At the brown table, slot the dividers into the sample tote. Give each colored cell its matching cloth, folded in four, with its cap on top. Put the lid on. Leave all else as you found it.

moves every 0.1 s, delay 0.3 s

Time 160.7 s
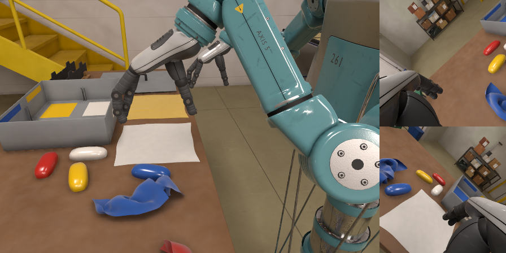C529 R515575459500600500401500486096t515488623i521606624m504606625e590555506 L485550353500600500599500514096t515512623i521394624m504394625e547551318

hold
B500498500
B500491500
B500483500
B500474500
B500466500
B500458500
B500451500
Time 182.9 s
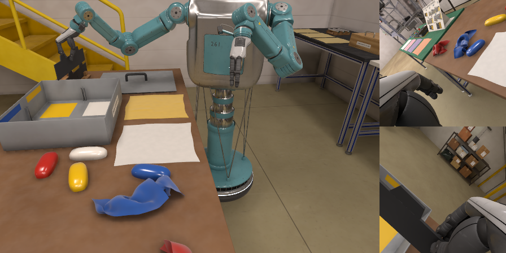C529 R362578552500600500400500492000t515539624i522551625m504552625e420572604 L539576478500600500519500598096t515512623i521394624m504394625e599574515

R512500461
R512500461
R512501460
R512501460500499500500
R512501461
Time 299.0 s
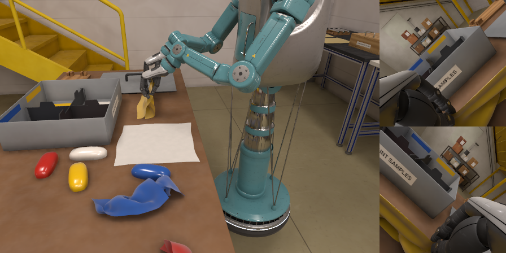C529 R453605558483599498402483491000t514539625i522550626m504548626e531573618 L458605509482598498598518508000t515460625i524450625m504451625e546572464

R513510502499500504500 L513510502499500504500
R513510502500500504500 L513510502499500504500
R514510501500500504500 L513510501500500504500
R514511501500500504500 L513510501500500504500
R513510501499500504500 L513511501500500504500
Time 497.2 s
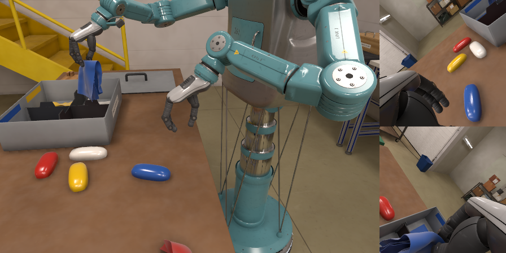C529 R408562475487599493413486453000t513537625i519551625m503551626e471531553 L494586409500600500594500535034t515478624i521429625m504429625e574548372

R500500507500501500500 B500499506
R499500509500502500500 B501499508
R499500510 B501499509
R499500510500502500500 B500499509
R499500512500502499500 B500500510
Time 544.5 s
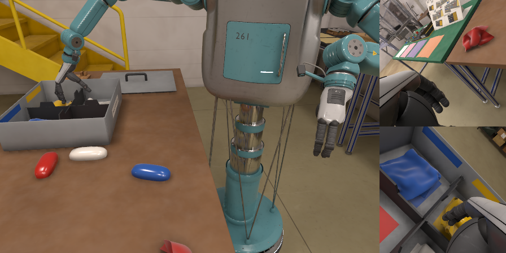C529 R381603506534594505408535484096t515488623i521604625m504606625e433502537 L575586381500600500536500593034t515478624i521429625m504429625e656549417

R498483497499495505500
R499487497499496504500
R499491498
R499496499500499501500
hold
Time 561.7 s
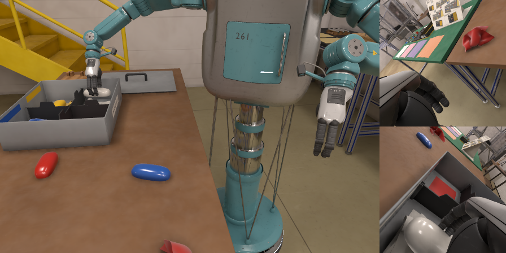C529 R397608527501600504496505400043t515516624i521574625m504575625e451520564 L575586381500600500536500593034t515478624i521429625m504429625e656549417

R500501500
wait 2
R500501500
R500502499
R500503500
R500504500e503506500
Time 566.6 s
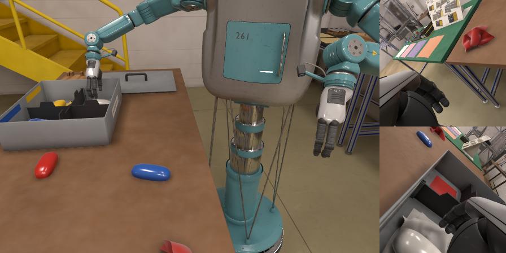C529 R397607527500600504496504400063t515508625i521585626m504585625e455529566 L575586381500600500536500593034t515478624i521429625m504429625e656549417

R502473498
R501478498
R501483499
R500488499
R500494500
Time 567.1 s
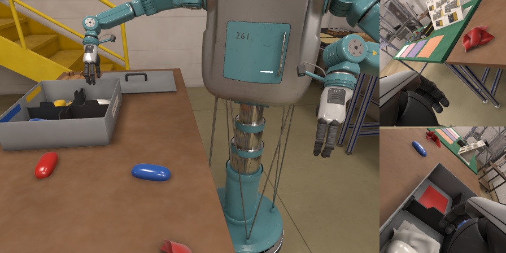C529 R397591526500600504496504400063t515508625i521585626m504585625e458521570 L576586381500600500536500593034t515478624i521429625m504429625e656549417

R500498500
hold
hold
R503500496t500496500i500504500m500504500
R506500491
R509499486
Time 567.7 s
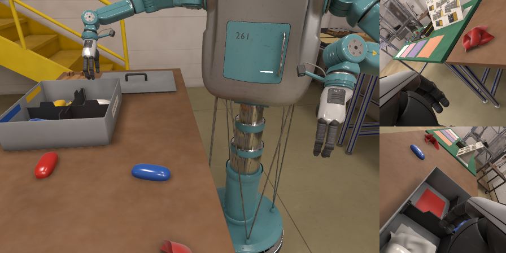C529 R398587526500600504496504400063t515508625i521585626m504585625e459519571 L575586381500600500536500593034t515478624i521429625m504429625e656549417

R511499482500501500500
R514499477
R517499472499502500500
R520499466
R523499463499502500500
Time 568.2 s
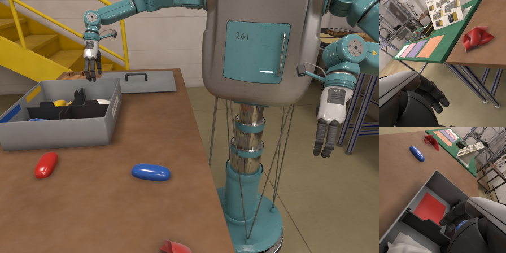C529 R402587519501600504496504400070t515504625i521589626m504589625e460517572 L575586381500600500536500593034t515478624i521429625m504429625e656549417

R524498461499502500500
R525498461499502500500
R524499460499502500500
R524499460
R524498461499501500500
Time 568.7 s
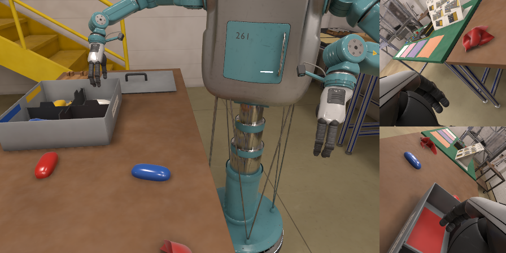C529 R413586501500600503492503400070t515504625i521589626m504589625e459513572 L575586381500600500536500593034t515478624i521429625m504429625e656549417

R525498461499502500500
R524498461498502500500
R524499460498502500500e482503481
R524499461499502500500
R524500461499502500500
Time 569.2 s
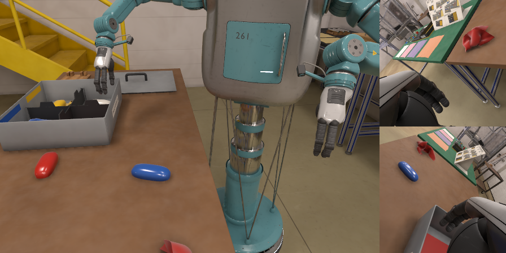C529 R425585480500600502489502401070t515504625i521589626m504589625e451507565 L575586381500600500536500593034t515478624i521429625m504429625e656549417

R525503461499502500500
R525505461
R525506462500502500500
R525507463
R526508462
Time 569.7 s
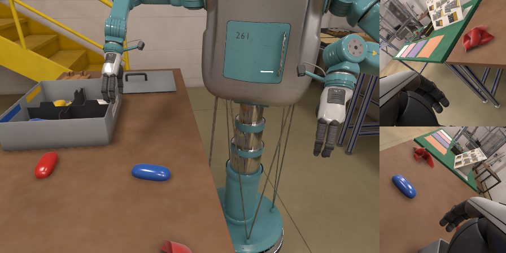C529 R438586459500600500486500401070t515504625i521589626m504589625e440510552 L575586381500600500536500593034t515478624i521429625m504429625e656549417

R526508462499501500500
R525508462499502500500
R525507463500502500500
R525507463e497504446
R525508462500501500500
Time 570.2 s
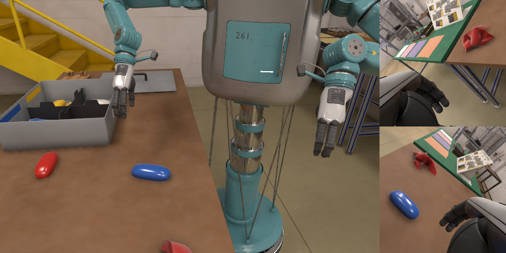C529 R451590439500600500484500401070t515504625i521589626m504589625e430513528 L575586381500600500536500593034t515478624i521429625m504429625e656549417

R525508462
R526508463499501500500
R524510465499501500500
R521514470500501500500
R514520480e511511472
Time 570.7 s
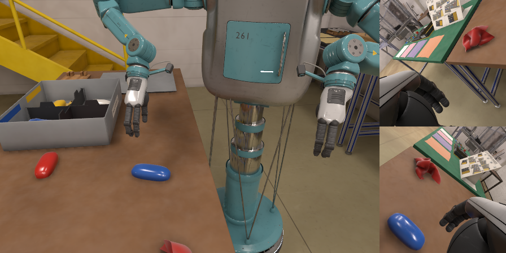C529 R464594419500600501482501402070t515504625i521589626m504589625e429516501 L575586381500600500536500593034t515478624i521429625m504429625e656549417

R506526490e508513484
R502526497e506514492
R501524500e504513496
R500518500
R500513500
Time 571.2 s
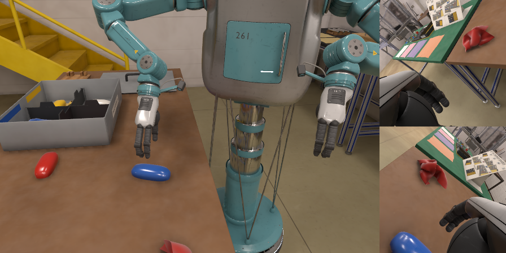C529 R471604408500600501481501402070t515504625i521589626m504589625e434522483 L575586381500600500536500593034t515478624i521429625m504429625e656549417

R500507500
hold
hold
hold
R500504500
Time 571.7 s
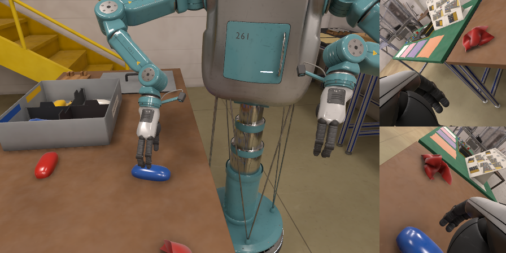C529 R471611408500600501481501402070t515504625i521589626m504589625e436527482 L575586381500600500536500593034t515478624i521429625m504429625e656549417

R499509500
R499514500500501500500
R499518500
R500520500499500500500
R499519499
R499516500
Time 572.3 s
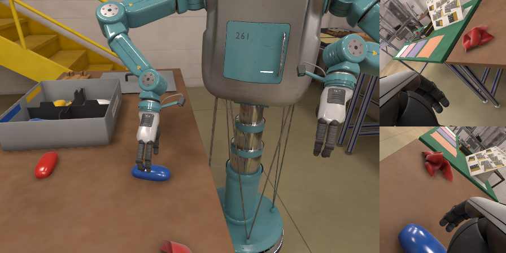C529 R471616408500600501480501402070t515504625i521589626m504589625e436529481 L575586381500600500536500593034t515478624i521429625m504429625e656549417

R499512500
R500507500
hold
R500500500500501500500
hold
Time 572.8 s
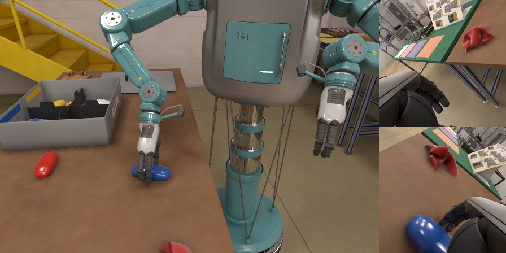C529 R471624408500600500480500402070t515504625i521589626m504589625e439535481 L575586381500600500536500593034t515478624i521429625m504429625e656549417

hold
Rt500505500i500496500m500495500
hold
Ri500496500m500495500
Rt500504500i500495500m500495500
Rt500504500i500495500m500495500
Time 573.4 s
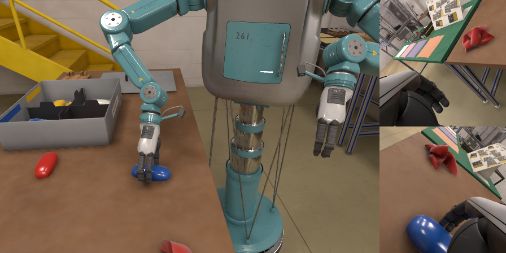C529 R471624408500600500479500402068t515505625i521588626m504588625e439536481 L575586381500600500536500593034t515478624i521429625m504429625e656549417

Rt500504500i500495500m500495500
Rt500504500i500495500m500495500
Rt500504500i500495500m500495500
Rt500504500i500495500m500495500
Rt500504500i500495500m500495500
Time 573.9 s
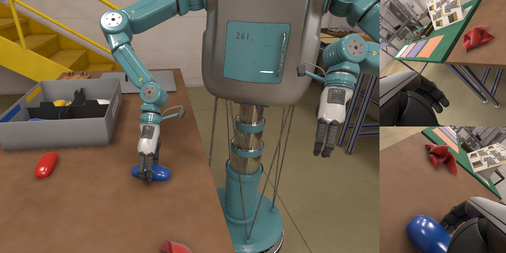C529 R471624408500600500479500402054t515512625i521581626m504580625e439536481 L575586381500600500536500593034t515478624i521429625m504429625e656549417

Rt500501500i500499500m500499500
Rt500507499i500497499m500499499
Rt501513498i500493499m500497499
Rt501517497i500490498m500495498
hold
Rt501516497i499488498m500492498
hold
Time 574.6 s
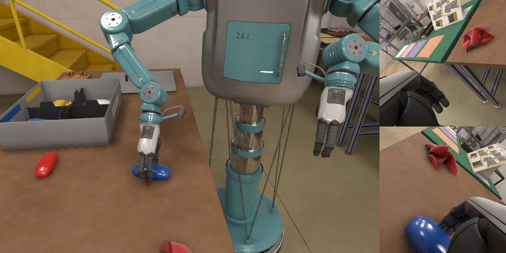C529 R471624408500600500479500402044t515516624i521575625m504575625e439536481 L575586381500600500536500593034t515478624i521429625m504429625e656549417

hold
hold
hold
R500496500e499494498
R500491500
R500486500t500517497i500490498m501494499
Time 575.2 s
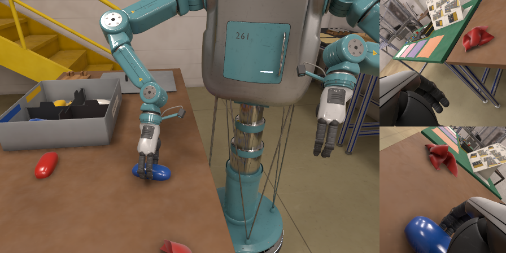C529 R471624408500600500479500402044t516516624i521574625m504574625e439536481 L575586381500600500536500593034t515478624i521429625m504429625e656549417

R500483500
R498478501
R495475502500501499500
R489473505500504499500
R482472509500507500500
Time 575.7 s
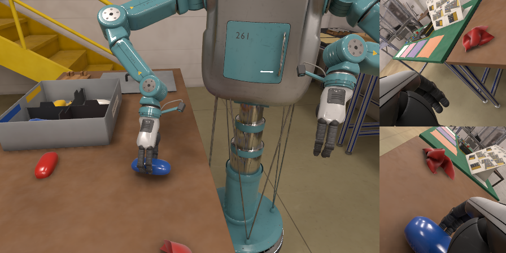C529 R471618408500600500479500402044t515516624i521574625m504574625e437532481 L575586381500600500536500593034t515478624i521429625m504429625e656549417

R477470512501509500500e488479520
R473467513501510500500
R471466514500511500500
R470467515500512500500
R468474517500512500500
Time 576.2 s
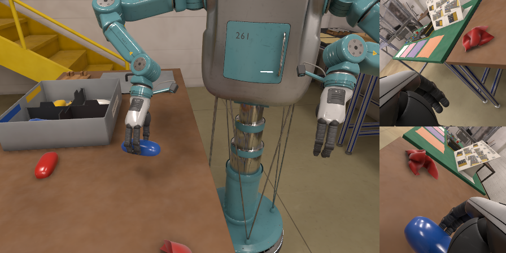C529 R462603412500600500469500405044t515516624i521574625m504574625e432524488 L575586381500600500536500593034t515478624i521429625m504429625e656549417

R466482518501511500500
R462490520501511500500
R460496522500512500500
R459499523500512500500
R459499523500512501500
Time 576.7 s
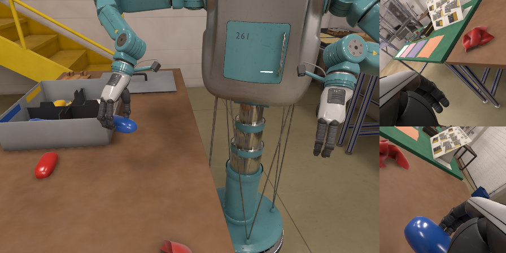C529 R446590421501600500450500413044t515516624i521574625m504574625e428516503 L575586381500600500536500593034t515478624i521429625m504429625e656549417

R459499523500512501500
R459498523500512500500
R460498523501512500500
R460498523501512500500
R459499523500512501500t502517497
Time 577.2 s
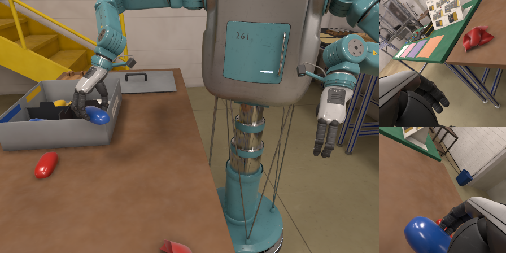C529 R424589433500600500433500426044t515516624i521574625m504574625e428514518 L576586381500600500536500593034t515478624i521429625m504429625e656549417

R459499523500512501500
R459498523500512500500
R459498522500512500500
R459499522500512500500
R459500521500512501500
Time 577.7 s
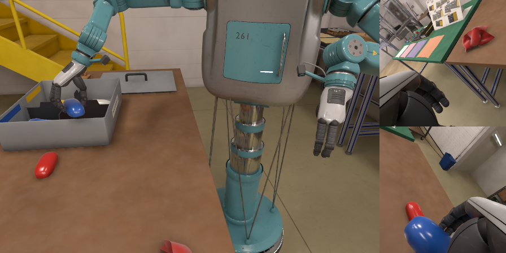C529 R403588446500600500418500442044t515516624i521574625m504574625e430513527 L575586381500600500536500593034t515478624i521429625m504429625e656549417

R458502520500512501500
R458505519500512501500
R457506517500512501500
R458506516500512501500
R461509515500511502500e496501484
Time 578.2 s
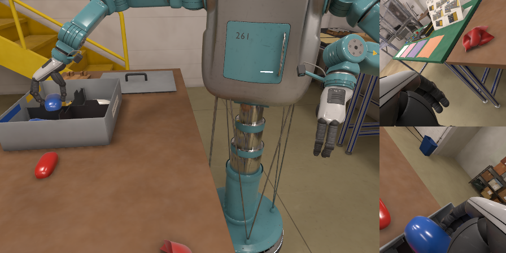C529 R381588457500600500408500462044t516516624i521574625m504574625e430513530 L575586381500600500536500593034t515478624i521429625m504429625e656549417

R467514513500509502500
R478521508500506501500
R491530504
R498532501
R500529500
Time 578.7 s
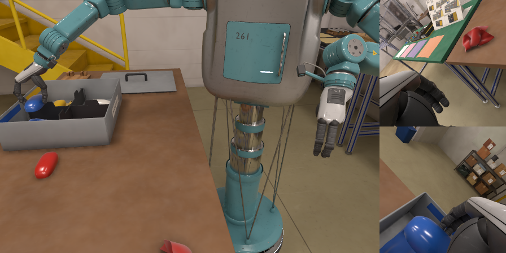C529 R362594465499600500402499480043t516516624i521574625m504574625e429514522 L575586381500600500536500593034t515478624i521429625m504429625e656549417

R500525500
R500520500
R501515500
R500510500
R500505500
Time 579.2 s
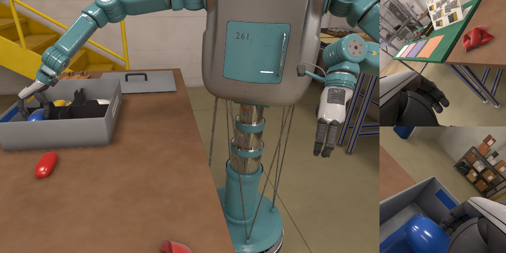C529 R361609465499600500402499481043t516516624i521574625m504574625e428520513 L575586381500600500536500593034t515478624i521429625m504429625e656549417

hold
R500500500
R500500500
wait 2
R500501500
R500503500
R500505500
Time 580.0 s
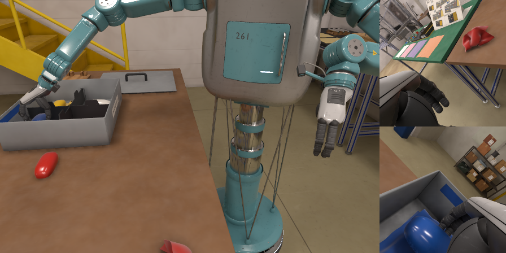C529 R361612465499600500402499481043t516516624i521574625m504574625e429523511 L575586381500600500536500593034t515478624i521429625m504429625e656549417

R500505500
R500505500
R500505500
R500506500
R500506500
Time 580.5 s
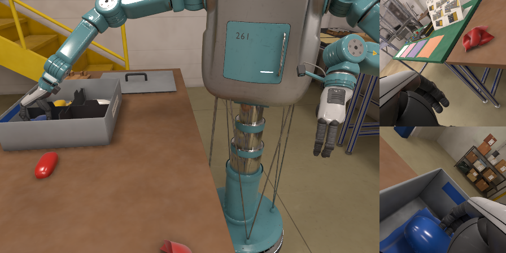C529 R361614465499600500402499481043t516516624i521574625m504574625e429524510 L575586381500600500536500593034t515478624i521429625m504429625e656549417

R500506500499500501500
R500506500
R501506500500500500500
R500505500
R500505500
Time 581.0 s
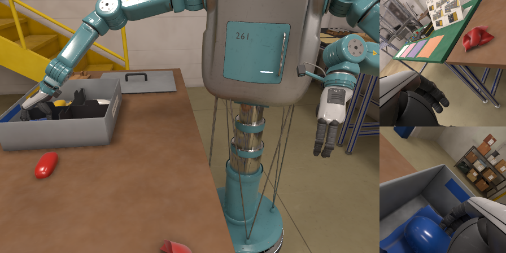C529 R361618465498600499402498481043t516516624i521574625m504574625e429526508 L575586381500600500536500593034t515478624i521429625m504429625e656549417

R500504500
R500504500
R500502500
hold
hold
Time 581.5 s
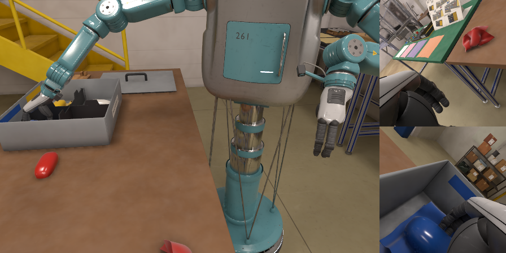C529 R361620465498600499402498481043t516516624i521574625m504574625e430528507 L575586381500600500536500593034t515478624i521429625m504429625e656549417

Rt501517497i500489498
Rt500514498i500492499m500496499
Rt500504500i500501500m500503500
Rt500495500i500509500m500509500
Rt500492500i500510500m500510500
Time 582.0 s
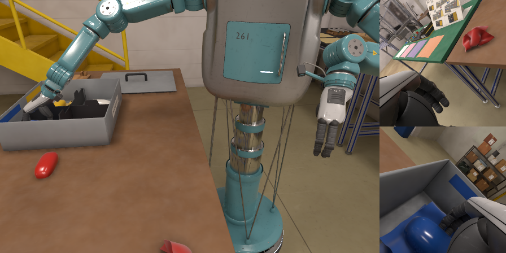C529 R361621465498600499402498481043t516516624i521574625m504574625e430528506 L575586381500600500536500593034t515478624i521429625m504429625e656549417

Rt500491500i500509500m500508500
Rt500495500i500504500
Rm500501500
hold
hold
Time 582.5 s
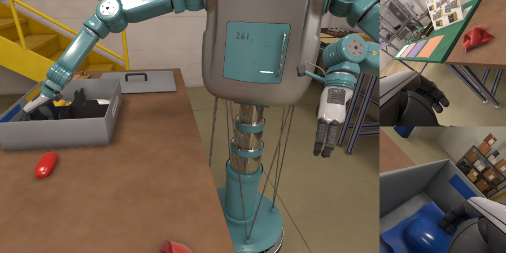C529 R361621465498600499402498481062t515508624i521585626m504585625e430528506 L575586381500600500536500593034t515478624i521429625m504429625e656549417

Rt500501500
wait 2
R500495500
R500490500
R500483500
R501479500
R502473501
R504468502500498500500
R507466504500496500500
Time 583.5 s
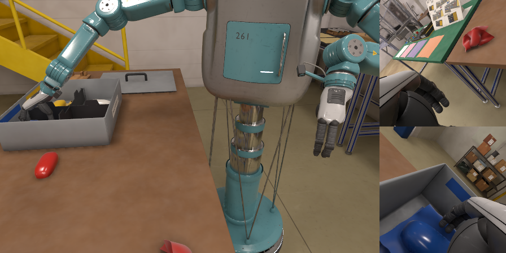C529 R361617465498600499402498481063t515508624i521586626m504586625e429525509 L575586381500600500536500593034t515478624i521429625m504429625e656549417

R510467506500495499500
R511468508501494499500
R512469508501493499500
R511473507500494499500
R509478506500495499500
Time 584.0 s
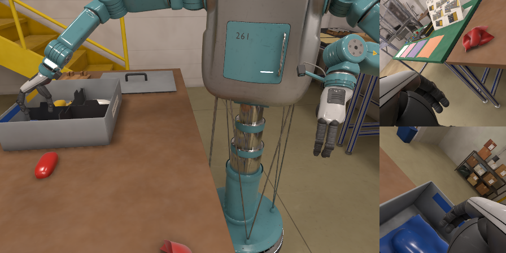C529 R363601467498600499403498477063t515508624i521586626m504586625e429517522 L575586381500600500536500593034t515478624i521429625m504429625e656549417

R507484504500496499500
R505488503
R503493501500499499500
hold
hold
